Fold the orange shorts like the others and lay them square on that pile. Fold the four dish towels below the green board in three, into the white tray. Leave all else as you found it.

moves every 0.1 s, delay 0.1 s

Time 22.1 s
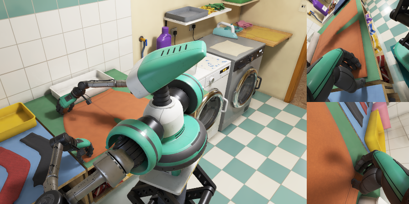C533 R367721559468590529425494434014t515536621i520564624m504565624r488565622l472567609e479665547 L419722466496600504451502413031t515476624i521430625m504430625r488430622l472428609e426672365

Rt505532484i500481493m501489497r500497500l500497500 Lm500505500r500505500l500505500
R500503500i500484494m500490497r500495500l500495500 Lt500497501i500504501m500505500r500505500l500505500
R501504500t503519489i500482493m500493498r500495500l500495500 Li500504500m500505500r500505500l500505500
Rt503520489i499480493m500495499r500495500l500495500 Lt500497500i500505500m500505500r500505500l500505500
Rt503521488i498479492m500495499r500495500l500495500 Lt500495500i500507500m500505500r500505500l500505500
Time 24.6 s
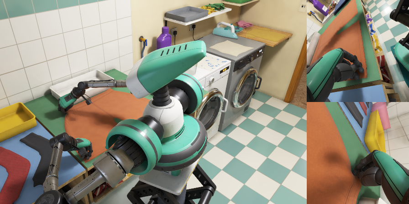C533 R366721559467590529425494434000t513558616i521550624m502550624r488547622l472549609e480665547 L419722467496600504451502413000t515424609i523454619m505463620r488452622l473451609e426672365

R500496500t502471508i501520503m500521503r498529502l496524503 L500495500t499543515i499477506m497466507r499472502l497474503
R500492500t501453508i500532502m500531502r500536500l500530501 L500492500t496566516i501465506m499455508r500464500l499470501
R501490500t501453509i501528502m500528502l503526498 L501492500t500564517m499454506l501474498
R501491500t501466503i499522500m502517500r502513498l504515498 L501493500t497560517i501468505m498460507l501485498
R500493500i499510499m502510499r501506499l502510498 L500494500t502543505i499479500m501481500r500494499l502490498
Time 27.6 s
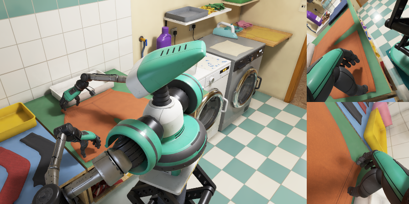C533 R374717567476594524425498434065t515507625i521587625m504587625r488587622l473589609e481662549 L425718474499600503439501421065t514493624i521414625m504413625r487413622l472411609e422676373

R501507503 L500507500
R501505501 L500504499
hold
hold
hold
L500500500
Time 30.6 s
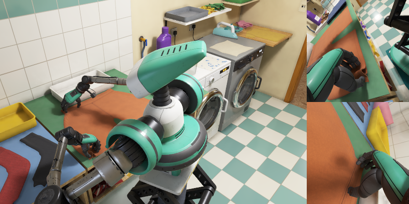C533 R374721568475594524425497434065t515506624i521587625m504587625r488587622l473589609e480664547 L425722474499600503439502421032t516472623i521425625m504426625r487428622l472426609e422677373

Lm500502500r500504500l500504500
Rt501506500i500494500m500495500r500495500l500497500 Lt500494499i500508499m500504499
Lt502478493i500516497m500508498r500502500l500502500
Ri500494500m500495500l500497500 Lt504464483i500524493m500513496r500502500l500502500
Rt501506500i500494500m500495500r500495500l500497500 Lt504466483i500523493m500512497r500503500l500503500
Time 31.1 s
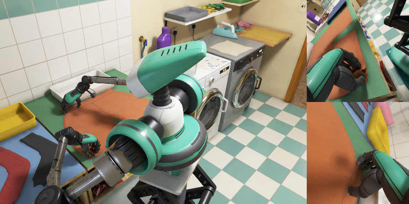C533 R374721568475594524425497434059t514509624i521584625m504582625r488583622l473586609e479664547 L425723474499600503439502421013t516461620i521434624m504433624r487433622l472431609e422677373

Rm500495500r500495500l500496500 L500502500t503479489i500518494m500510498r500505500l500505500
Rt501506500i500495500m500495500r500495500 L500502500i499518494m500509498l500505500
Ri500495500m500495500r500495500l500497500 L500503499t503480489i499520493m500510497r500505500l500505500
Rt500505500i500495500m500495500r500495500l500497500 L500503499t503478488i499521492m500512496r500504500l500504500
Rt501505500m500495500r500495500l500496500 Lr500504500l500504500
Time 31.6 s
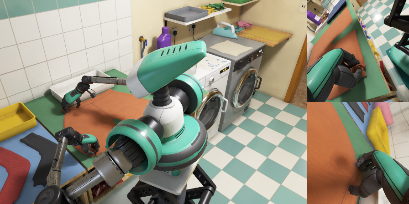C533 R374721568475594524425497434050t514512624i521579625m504575625r488576622l473581610e479664547 L425723474499600504439502421000t517452618i521438624m504438624r487439622l472437609e422677373

Rt501506500i500495500m500495500r500494500 Lt503477487i498523491m501512496r500503500
Rm500495500r500494500l500497500 L500503499t502477486m501512495r500503500l500503500
Rm500495500r500494500l500497500 Lt502476486m501513495
Rt500506500i500496500m500495500r500494500l500496500 Lt503475485i498524490r500503500
R500503501i501496500m500495500r500494500l500496500 L499502500t503475485i498525490m501513495l501501500
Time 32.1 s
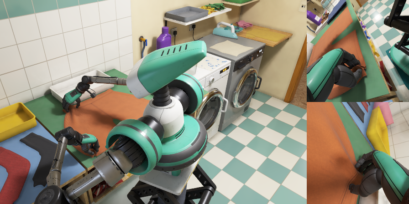C533 R374721568475594524425497434042t515514624i520576625m504568625r488567622l473576610e480664547 L425722474499600503439502421000t518452618i522438625m503440625r487443622l472442609e422677373

Rm500495500r500494500l500496500 Lt503474484l501502500
R500504501t501506500i500496500m500495500r500494500l500496500 Lm502514494r500502499
Ri500495500m500495500r500494500l500496500 Li495526489r500502499l500502500
Rt500506500m500495500r500494500l500495500 Lt501473483m501514494r500503500
Rt500506500i500495500m500495500r500494500l500495500 Ll500501500
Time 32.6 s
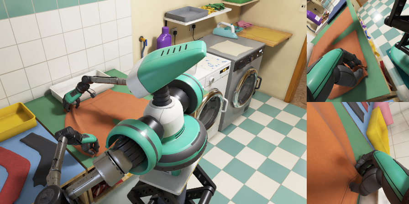C533 R374721568475594524425497434032t515518624i521572625m504560625r488558622l472569610e480664547 L425722474499600503439502421000t520452619i524439626m505441625r487445622l473444609e422677373

R500503501t500507500i500495500m500495500r500494500l500494500 Lt502472483i496527488l500501500
R500504501t500507500i500495500m500494500r500494499l500494500 Ll500501500
Rt500507500i500494500m500494500r500494499l500494500 Lt502471482m502514493r500502499l500501500
Rt500508500i500494500m500494500r500495500l500494500 Lt502471482l500501500
Rt501508500i500494500m500494500l500494500 Li496528488l500501500
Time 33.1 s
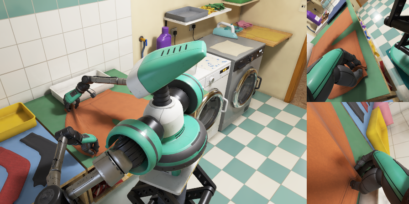C533 R374721568475594524425496434020t514524625i521567626m504553626r488549621l472560610e480664547 L425722474499600503439502421000t519452620i523438626m504442626r487447622l472446609e422677373

Rt501509499i500493499m500495499l500494500 Lm500515493
Rt501509499i500493499l500494500 L500503500i496528487
R500504502t500509499i500493499l500494500 Lr501502500
Rt500504500l501495499 L499502500t503470481i497529487l500501500
R500504501t500503499i500494500
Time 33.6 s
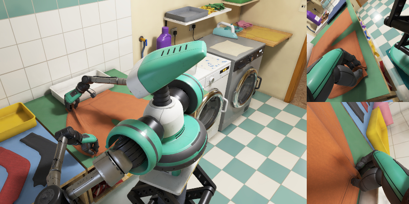C533 R374721568475594524425497434008t515531625i521560626m504548626r488547622l472551610e479664547 L425722474499600503439502421000t519452620i522439627m503443626r487447622l472446609e422677373

hold
Ri500494500 L500503500m502515493r500502499
Rt501511498i500495498m500498499
R501504502t503528490i500487494m501493496
Rt505543479i499479489m501489493
